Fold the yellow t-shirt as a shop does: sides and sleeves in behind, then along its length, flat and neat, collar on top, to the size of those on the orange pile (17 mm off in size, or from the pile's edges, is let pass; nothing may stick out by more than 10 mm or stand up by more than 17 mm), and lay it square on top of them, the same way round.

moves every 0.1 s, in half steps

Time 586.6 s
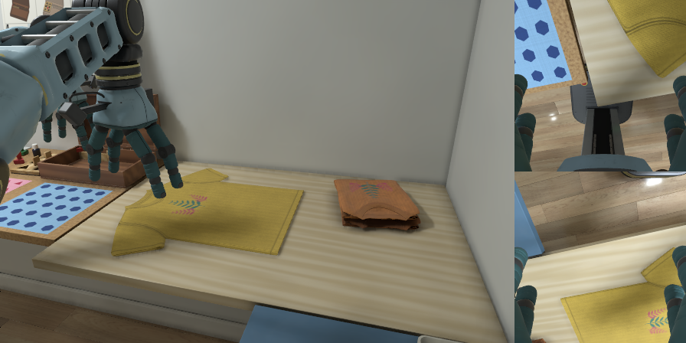C523 R456558377500600500412500547112t519434631i519566631m481566631r481434631e442531307 L398564446500600500588500453112t519566631i519434631m481434631r481566631e331533417

R497498500 L497500500
R497500500
hold
Re503494497 Le496490501
L497500497
Re506486494 Le490476504
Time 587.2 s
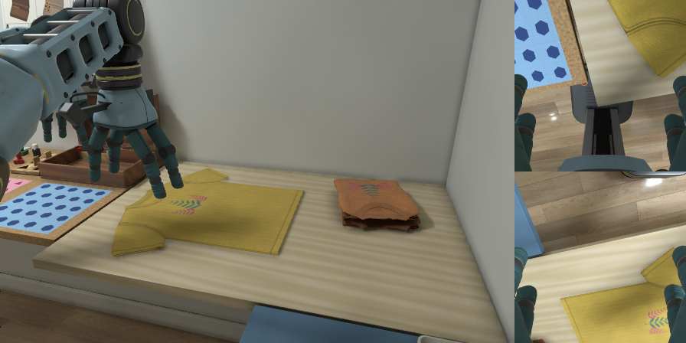C523 R456558377500600500412500547112t519434631i519566631m481566631r481434631e442530307 L398564446500600500588500453112t519566631i519434631m481434631r481566631e331532417

Re507484493 Le489474506
Re509478492 Le487468507
R497500497e509478492 Le487466507
Re510474490 Le489464508
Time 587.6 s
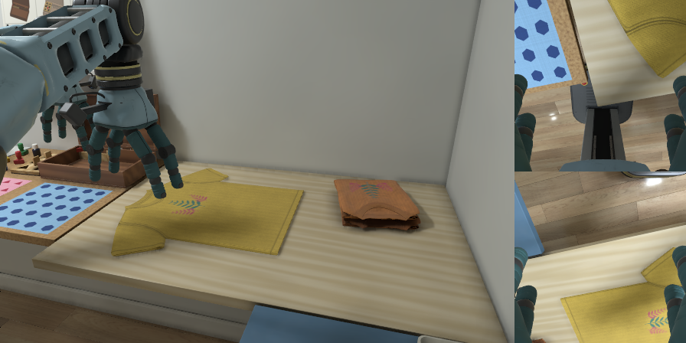C523 R456558377500600500412500547112t519434631i519566631m481566631r481434631e444527305 L398564446500600500588500453112t519566631i519434631m481434631r481566631e329527418

Re510472490 Le489460508
Re511470492 Le489458508
Re511468492 Le489456508
Re513466493 L497500500e490454510
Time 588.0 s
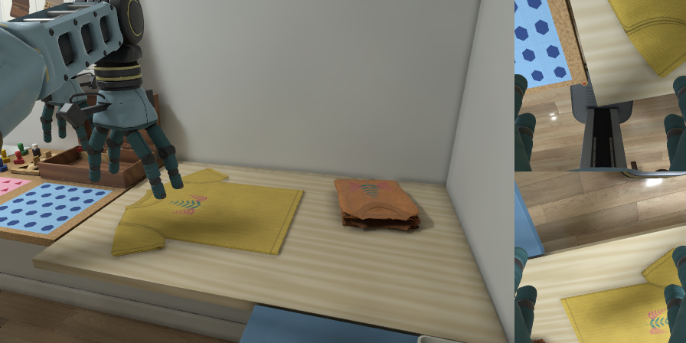C523 R456558377500600500412500547112t519434631i519566631m481566631r481434631e445522303 L398564446500600500588500453112t519566631i519434631m481434631r481566631e327520419

Re514464492 Le493452510
Re513462493 Le493452510
R497500500e513462493 Le493452510
Re514462494 Le496454510
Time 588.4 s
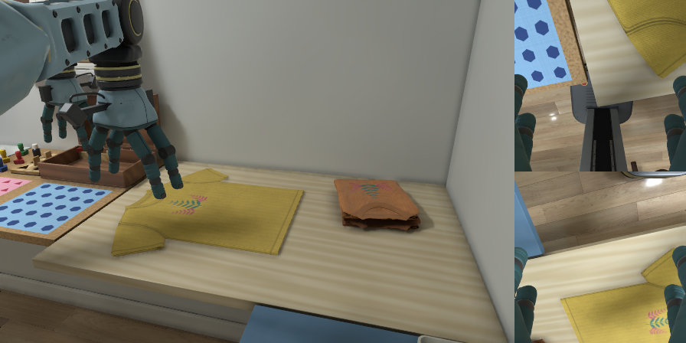C523 R456558377500600500412500547112t519434631i519566631m481566631r481434631e448515302 L398564446500600500588500453112t519566631i519434631m481434631r481566631e326512421

Re513462496 Le497454511
Re513462496 Le498454510
Re511460497 Le498456510
Re511460497 Le501456510
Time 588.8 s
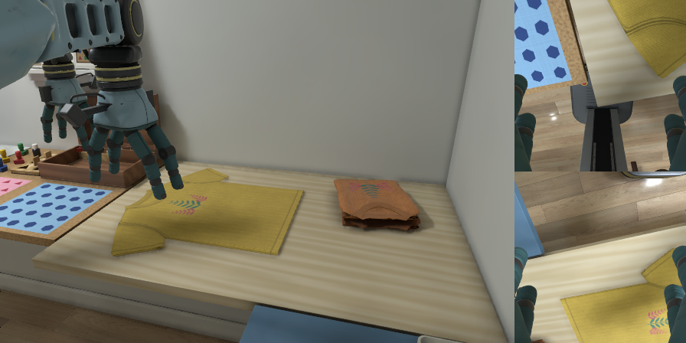C523 R456559377500600500412500547112t519434631i519566631m481566631r481434631e450509301 L398564446499600500588500453112t519566631i519434631m481434631r481566631e325503422

Re513460499 Le501458510
Re511460500 Le503458511
Re511460500 Le504458510
Re511458503 Le504458510
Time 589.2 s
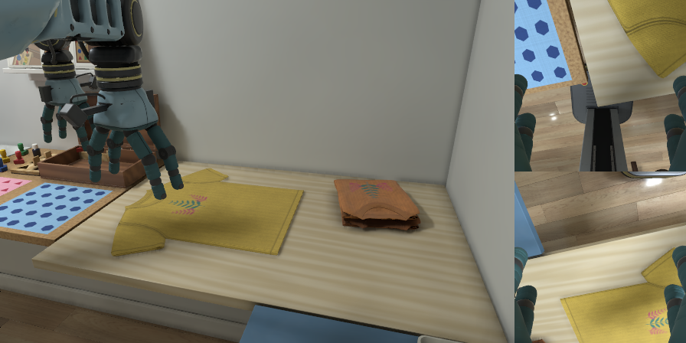C523 R456559377500600500412500547112t519434631i519566631m481566631r481434631e452502301 L398564446500600500588500453112t519566631i519434631m481434631r481566631e326496424

Re511458503 Le507458510
R497496497e511456503 Le507460510
Re511456506 Le508460509
Re511460506 Le508464509
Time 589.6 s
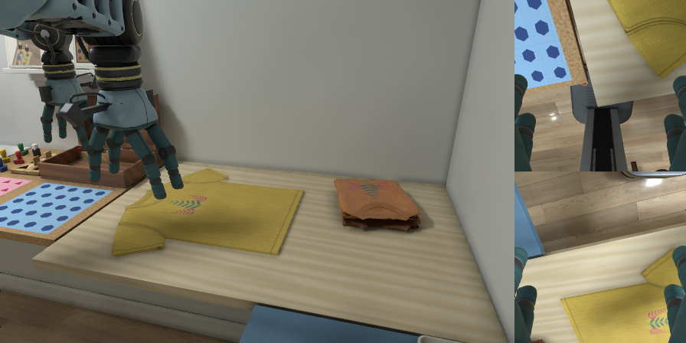C523 R456558377500600500412500547112t519434631i519566631m481566631r481434631e453494301 L398564446500600500588500453112t519566631i519434631m481434631r481566631e327489426

Re510466507 L496498499e507470507
Re508474506 Le506478506
Re506478506 Le504482504
hold
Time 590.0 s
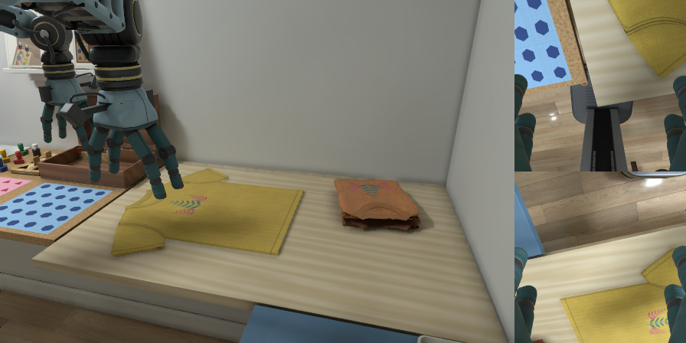C523 R456558377500600500411500547112t519434631i519566631m481566631r481434631e455489302 L398564446500600500588500453112t519566631i519434631m481434631r481566631e328484427

Re504484504 Le504490504
R497496500 L499496499
hold
hold
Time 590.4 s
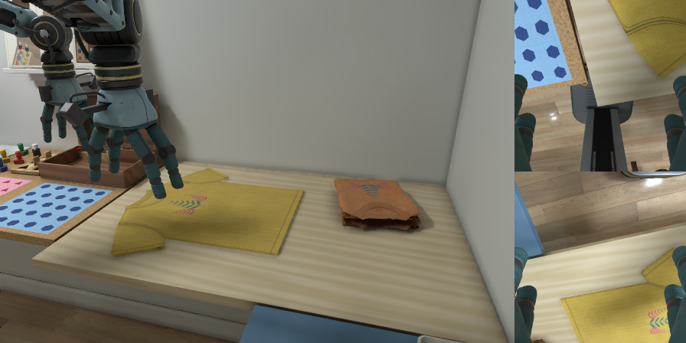C523 R456558377500600500412500547112t519434631i519566631m481566631r481434631e455487302 L398564446500600500588500453112t519566631i519434631m481434631r481566631e328483427

hold
hold
L496498499 B501497501
B504491503
B509482507
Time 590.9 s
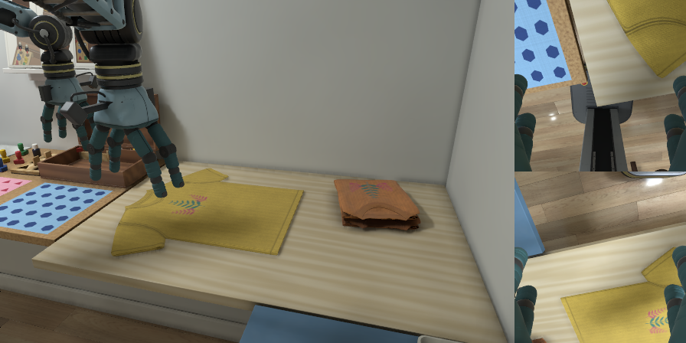C523 R456558377500600500411500546112t519434631i519566631m481566631r481434631e457487302 L398564446500600500589500454112t519566631i519434631m481434631r481566631e330483427

B514472510
B518463513
B522455515
B525449518
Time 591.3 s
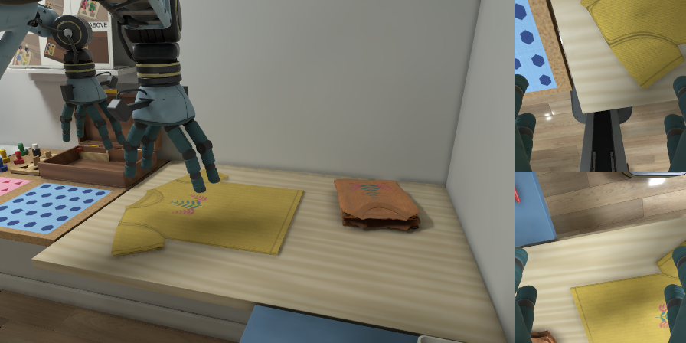C523 R471558381500600500410500543112t519434631i519566631m481566631r481434631e474487306 L411564448500600500590500457112t519566631i519434631m481434631r481566631e343483426

B528445520
B529441521
B530439522
B531438522
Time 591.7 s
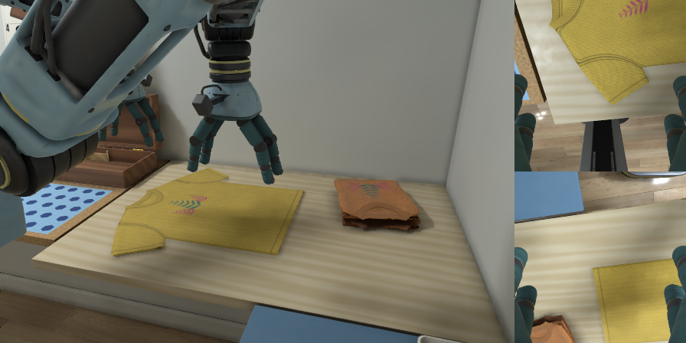C523 R496558388500600500407500538112t519434631i519566631m481566631r481434631e503487313 L431564451500600500593500462112t519566631i519434631m481434631r481566631e364483425

B531439522
B530441521
B527444520
B525449518
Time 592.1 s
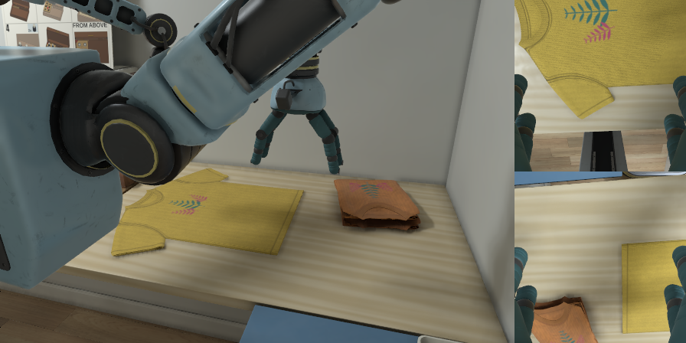C523 R518558396500600500405500533112t519434631i519566631m481566631r481434631e532487323 L450564455500600500595500467112t519566631i519434631m481434631r481566631e386482426

B522456516
B518464513
R493498499 B513472510
B509481507
